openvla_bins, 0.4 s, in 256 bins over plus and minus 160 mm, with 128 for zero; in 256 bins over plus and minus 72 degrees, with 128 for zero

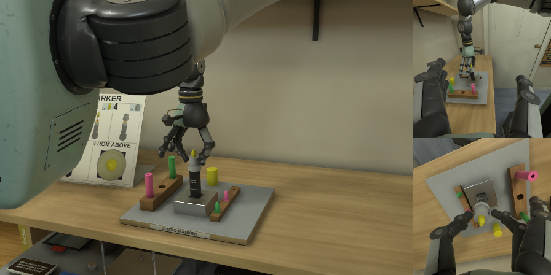R -34 51 1052, 3 96 28, -82 -14 56, 33, tips 0 -27 145, 23 88 140, 0 24 146, -23 93 137. L -358 -82 1017, 96 12 -24, -27 41 -87, 126, tips 0 76 145, 23 -74 147, 0 -74 147, -23 -74 147. Camera 519, -3 -96 -29

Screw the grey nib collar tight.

128 128 127 126 48 104 68 128 128 128 128 134 124 128 128 128 128 131 125 128 128 128 128 128 128 255 128 128 128 128 128 128 128 128 128 128 128 128
